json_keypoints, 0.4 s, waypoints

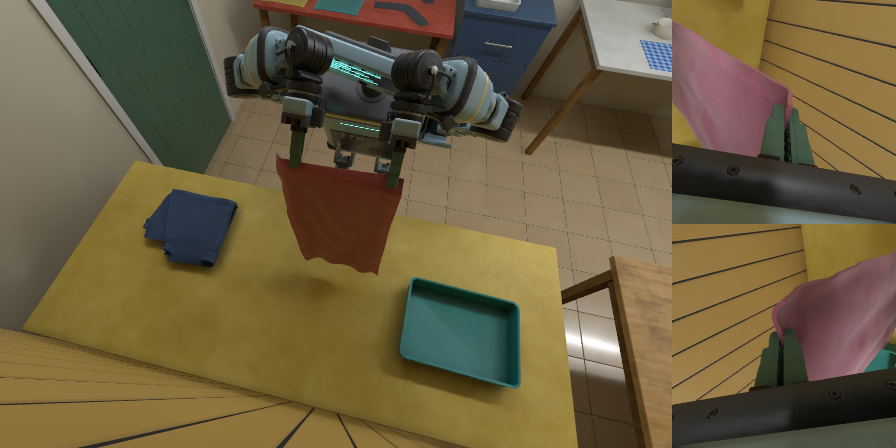R 565 -101 602, 71 2 -70, -70 -2 -71, 3. L 563 103 598, 71 2 -71, 71 2 71, 3. Base. Camera 962 65 1126, -46 -9 -88, -23 97 3
{"right": {"points": [479.9, -103.9, 686.2, 573.4, -101.3, 610.2, 557.6, -101.7, 594.0]}, "left": {"points": [478.3, 100.4, 683.1, 571.4, 102.8, 606.5, 555.2, 102.3, 590.2]}, "base": [0.0, 0.0, 0.000]}

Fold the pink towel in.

{"right": {"points": [522.9, -103.7, 661.0, 615.3, -101.8, 583.8, 601.2, -102.1, 569.6]}, "left": {"points": [520.6, 100.0, 655.9, 613.9, 102.8, 579.8, 599.8, 102.3, 565.3]}, "base": [0.0, -0.2, 0.000]}
